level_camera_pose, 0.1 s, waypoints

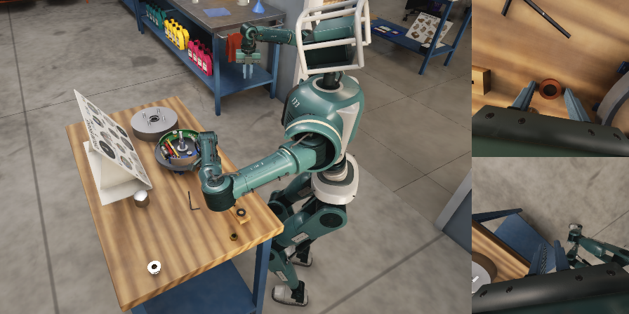R 60 742 1412, 0 100 0, 100 0 -1, 16. L -95 933 902, 0 100 0, -56 0 83, 57. Base. Camera 947, 0 67 75, 100 -1 0
R515686603500600500600500499016 L476733476500600500444500583057 B500500500

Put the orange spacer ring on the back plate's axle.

L476733476501600500443500582018
